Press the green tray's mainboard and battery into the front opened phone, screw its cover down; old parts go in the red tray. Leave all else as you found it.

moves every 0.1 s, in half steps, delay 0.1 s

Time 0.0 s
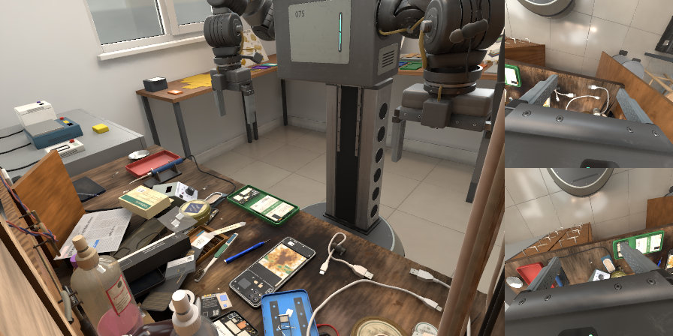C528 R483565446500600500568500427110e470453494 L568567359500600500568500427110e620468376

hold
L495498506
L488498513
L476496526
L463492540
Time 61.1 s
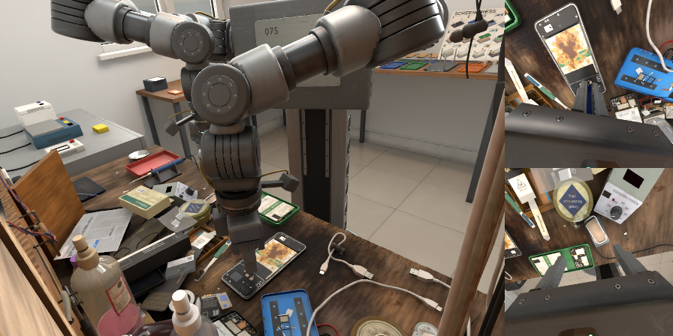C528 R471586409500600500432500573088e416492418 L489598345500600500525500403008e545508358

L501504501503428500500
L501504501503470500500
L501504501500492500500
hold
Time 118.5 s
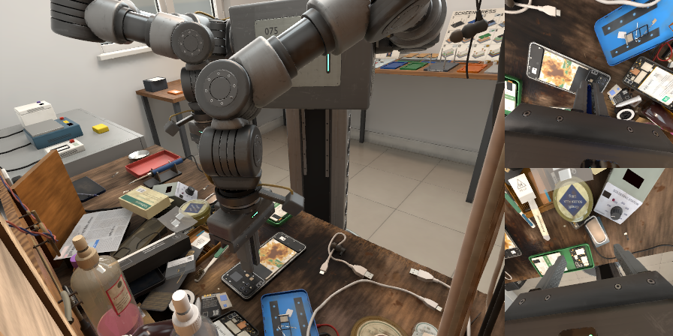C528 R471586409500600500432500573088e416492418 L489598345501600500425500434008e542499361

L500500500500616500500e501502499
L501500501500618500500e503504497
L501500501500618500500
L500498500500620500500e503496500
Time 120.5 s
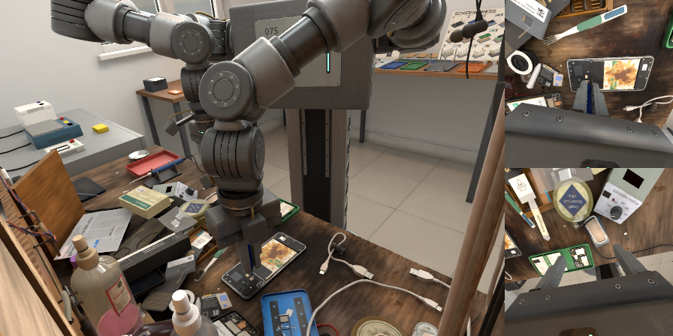C528 R471586409500600500432500573088e416492418 L489598345499600500588501547008e542497361

L500502500500492500500
L500504500500484500500
L500504500500478500500
L500504500500470500500
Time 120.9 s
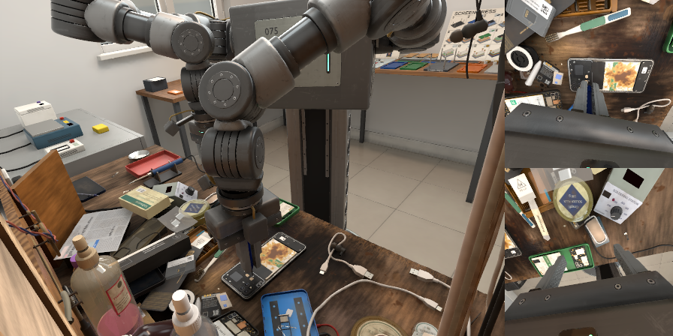C528 R471586409500600500432500573088e416492418 L489598345499600500583501555008e542498361

L500504500500442500500
L500504500500410500500
L500504500500392500500
L500504500501388501500
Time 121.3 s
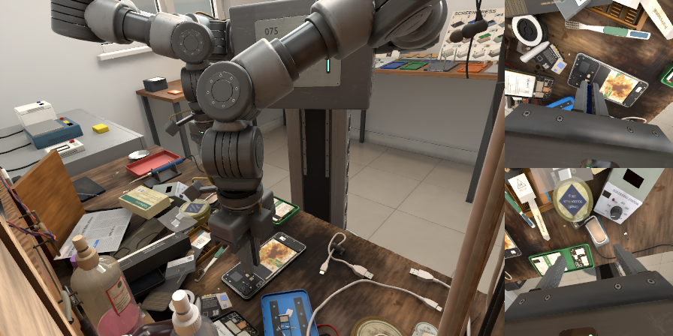C528 R471586409500600500432500573088e416492418 L489598345500600499542501591008e544502359

L500504500501388501500
L500504500500388500500
L500504500500386500500
L500504500500386500500e500520497
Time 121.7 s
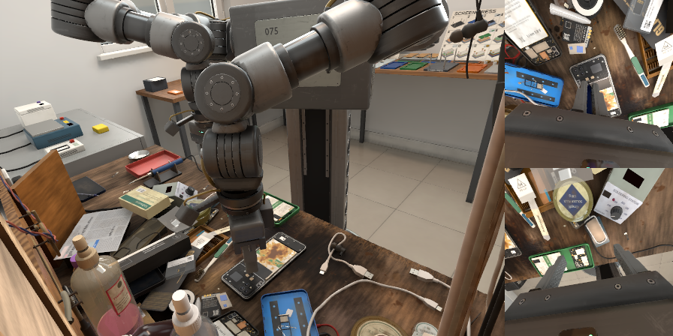C528 R471586409500600500432500573088e416492418 L489598345500600500475500597008e545506358

L500504500500388500500e501506499
L500504500500390500500e496504502
L500504500500388500500e500500500
L500504500500394500500
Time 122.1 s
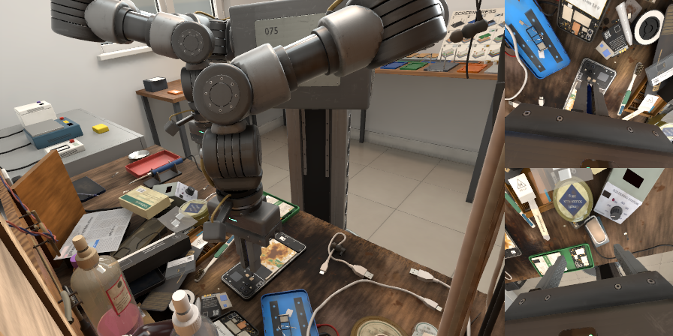C528 R471586409500600500432500573088e416492418 L489598345500600499413500550008e545508357

L500504500500432500500
hold
hold
hold
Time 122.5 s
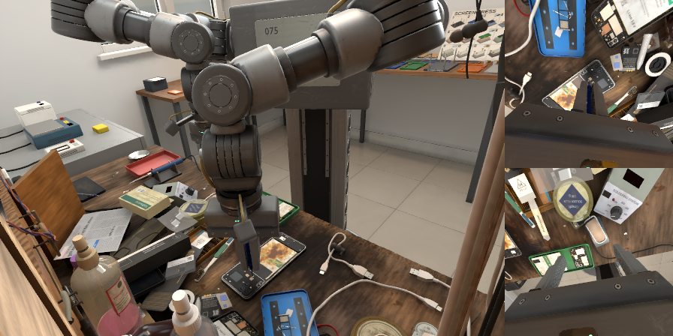C528 R471586409500600500432500573088e416492418 L489598345500600499401500512008e545510357

hold
L501504499500452500500e499496501
L500504500500406500500e497490503
L501504501500384500500e499494501
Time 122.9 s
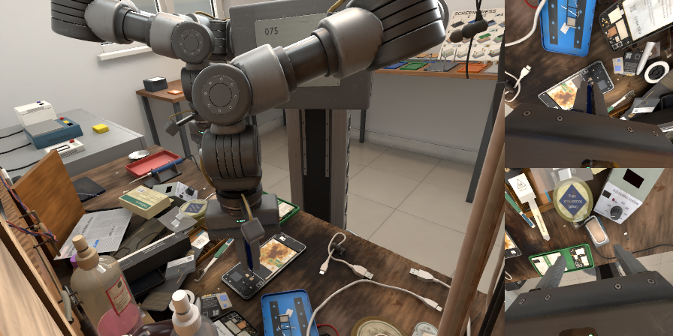C528 R471586409500600500432500573088e416492418 L489598345500600499402500481008e545509357

L501504501501382499500e500500500
L501504499503380500500e500500500
L501504499501382499500e500502500
L501504501500382500500e501506499
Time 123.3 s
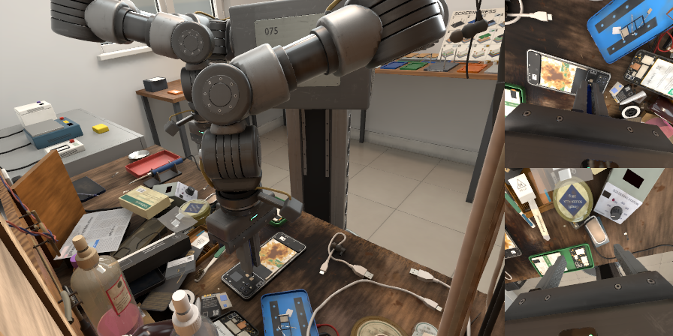C528 R471586409500600500432500573088e416492418 L489598345500600500440500420008e545508357

L501504501500380500500e500500500
L501506501501382499500e500500500
L501504501501380499500e496506502
L501504501501380499500e501506499
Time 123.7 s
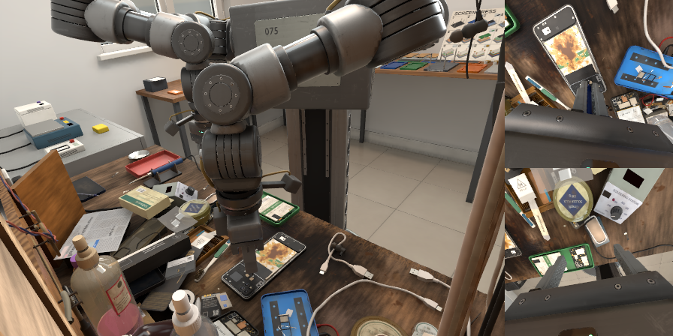C528 R471586409500600500432500573088e416492418 L489598345500600500531500405008e545508358

L501506501500388500500
L501506501500430500500e501506499
L501506501501472501500
hold
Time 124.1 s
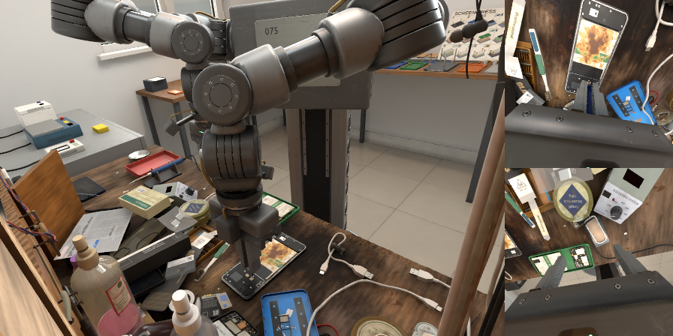C528 R471586409500600500432500573088e416492418 L489598345500600500574500433008e545509357

L501506501501500499500
hold
hold
L501500501
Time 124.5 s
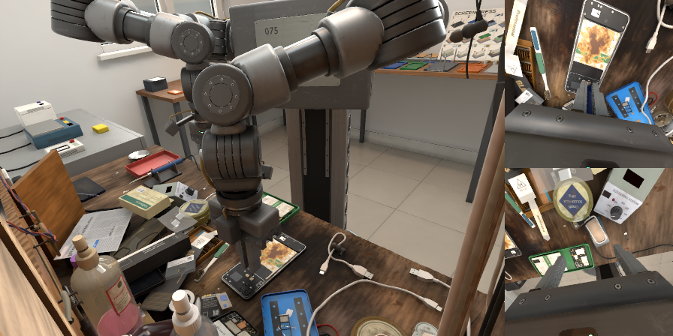C528 R471586409500600500432500573088e416492418 L489598345500600500575500434008e545509357

L501496501500508500500
L500496500500548500500
L500496500500590500500
L500498500500614500500
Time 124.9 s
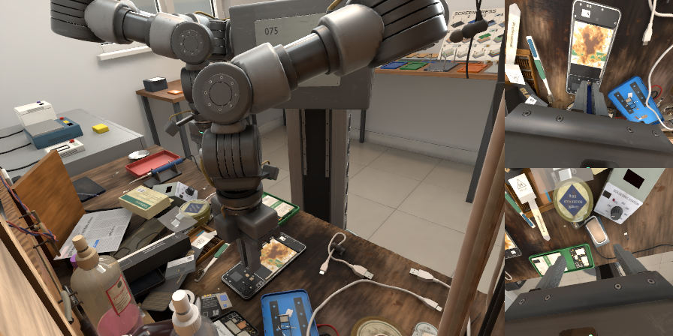C528 R471586409500600500432500573088e416492418 L489598345500600500550500413008e545507358

L500498500500618500500e491470510
L500500500500618500500
L499500501500618500500
L500500500500618500500
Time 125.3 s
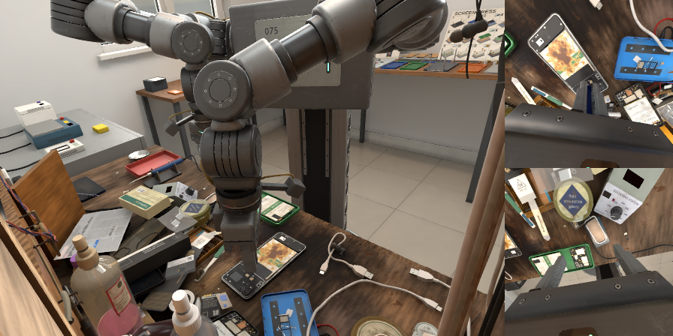C528 R471586409500600500432500573088e416492418 L489598345500600500479500402008e544502359

L500498500500618500500
L500498500500618500500e499488504
L501500501500618500500e501502499
L500500500500618500500
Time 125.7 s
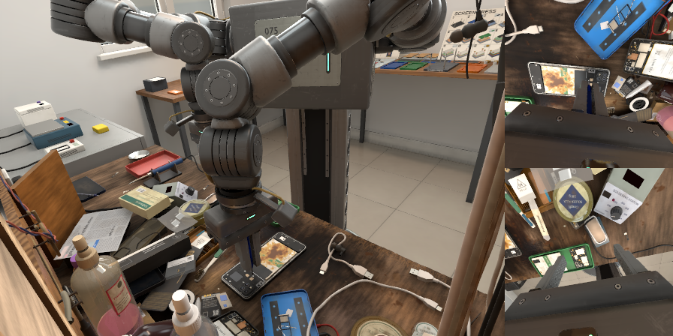C528 R471586409500600500432500573088e416492418 L489597345501600500413500451008e542498361

L500500500500618500500e500500500
L500500500500620500500e503504497
L501500501500618500500e503504497
L500500500500618500500e501494501
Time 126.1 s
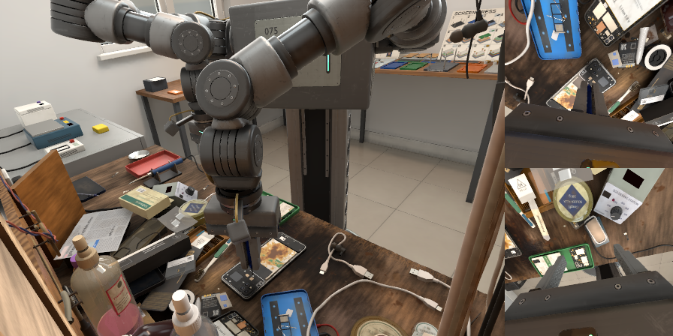C528 R471586409500600500432500573088e416492418 L489598345500600500409500542008e543499361

L500500500500618500500e503498500
L500498500500620500500e503502497
L500500500500618500500e503504497
L500500500500618500500
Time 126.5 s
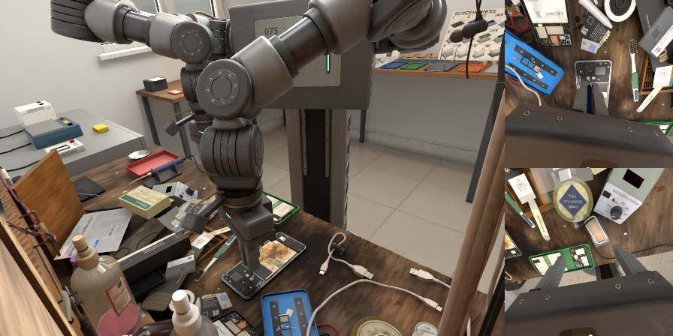C528 R471586409500600500432500573088e416492418 L489597345500600499461501592008e543499361

L500500500500618500500e500500500
L500498500500618500500e503504497
L501500501500618500500e504506496
L500500500500620500500
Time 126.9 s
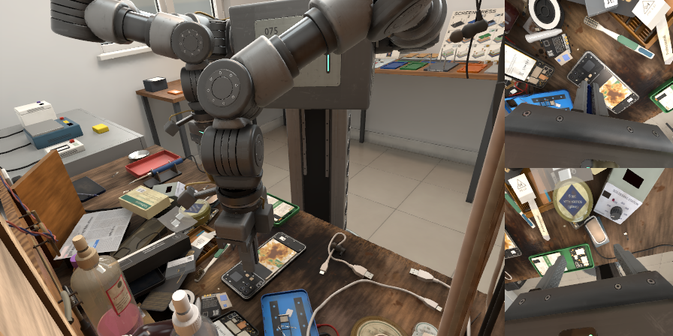C528 R471586409500600500432500573088e416492418 L489597345500600500542501591008e543499361

L500500500500612500500e499498501
L500502500500570500500
L500506500500528500500
L501504499
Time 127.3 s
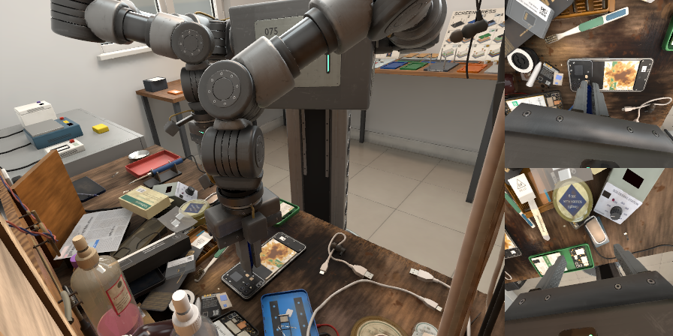C528 R471586409500600500432500573088e416492418 L489598345499600500588501548008e543498361

hold
hold
L501504501501492499500
L501504501501484499500
L501504501500478500500
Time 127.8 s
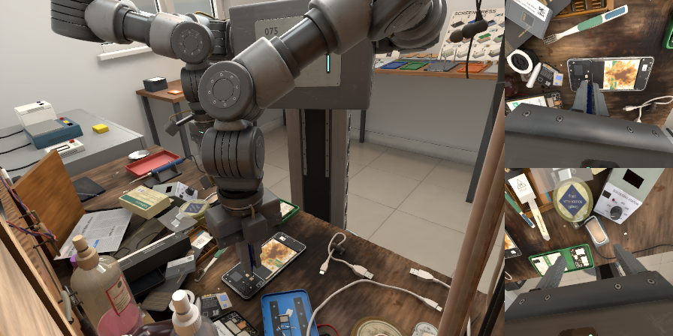C528 R471586409500600500432500573088e416492418 L489598345500600500587500549008e543498361

L500504500500472500500
L500504500500442500500
L500504500500410500500
L500504500501392501500
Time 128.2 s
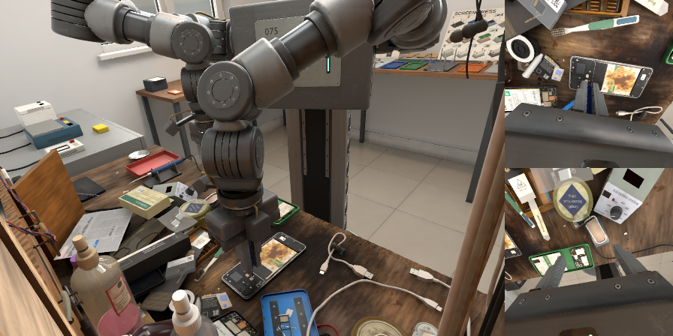C528 R471586409500600500432500573088e416492418 L489598345500600499566501575008e544501359

L500504500501388501500
L500504500500386500500
L500504500500386500500
L500504500500388500500e505520494
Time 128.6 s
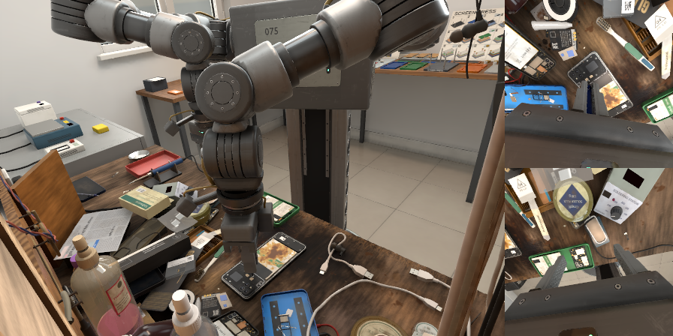C528 R471586409500600500432500573088e416492418 L489598345500600500504500600008e545506358

L500504500500388500500e503512497
L500504500500388500500e496504502
L500504500500386500500e500500500
L500504500500388500500e500500500
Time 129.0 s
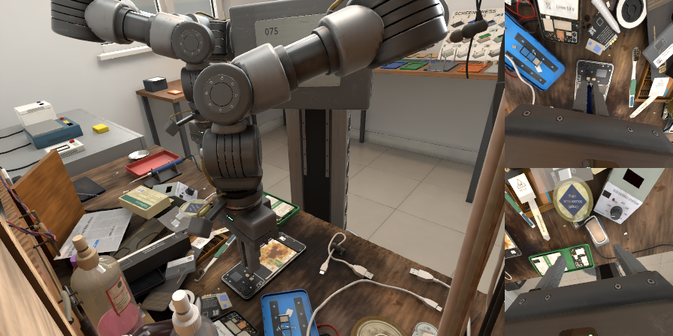C528 R471586409500600500432500573088e416492418 L489598345500600499432500573008e545508357

L503504500500396500500e500502500
L503504500501432499500
L503504500501470499500e499496501
hold
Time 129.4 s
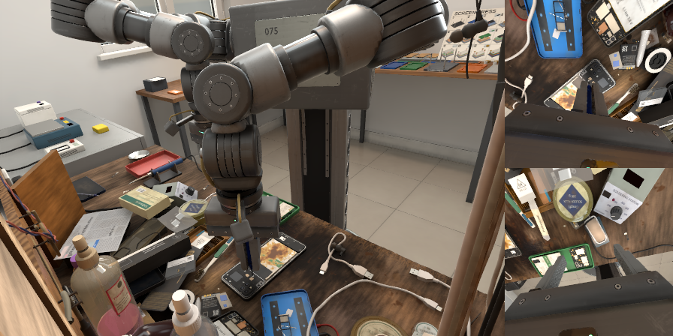C528 R471586409500600500432500573088e416492418 L489598345500600500401500513008e545508357

hold
L500504500500454500500
L500504500500408500500e497510500
L500504500500382500500e500502500
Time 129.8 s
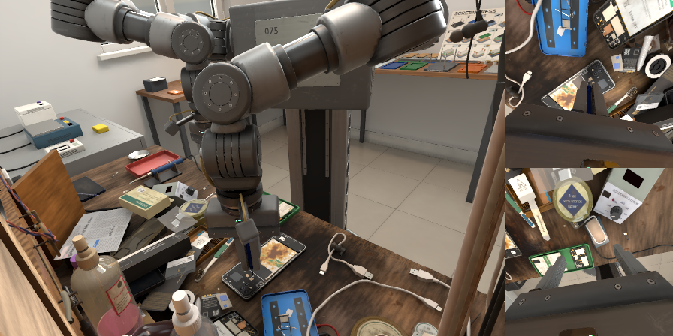C528 R471586409500600500432500573088e416492418 L489598345500600499400500501008e545508357

L500504500500380500500e500502500
L500504500500380500500e500502500
L501506499503380500500e500500500
L501504499503382500500e500500500
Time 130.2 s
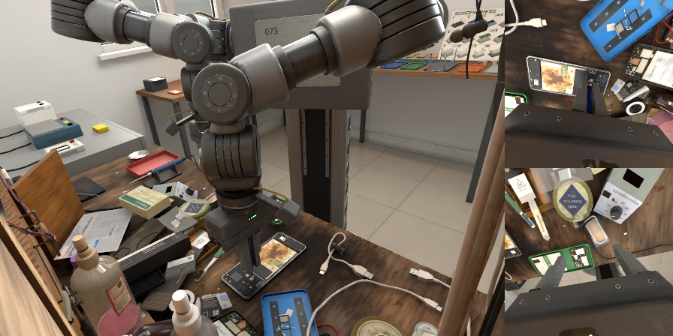C528 R471586409500600500432500573088e416492418 L489598345500600499432500426008e545508358

L503504500500380500500e501504499
L501506501499382499500e501506499
L503506500500378500500e500500500
L503504500501380499500
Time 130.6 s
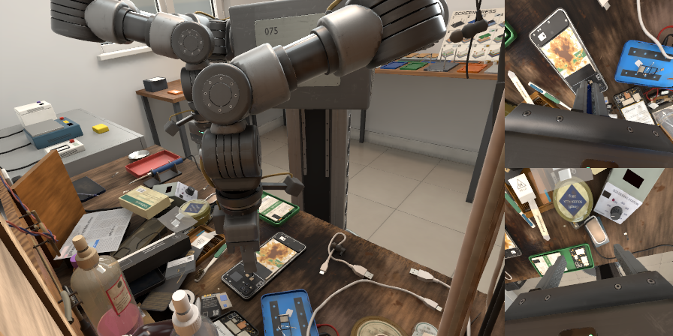C528 R471586409500600500432500573088e416492418 L489598345500600500520500402008e545508357

L503506500503388500500e504518496
L501506501501426499500
L500504500500470500500
hold
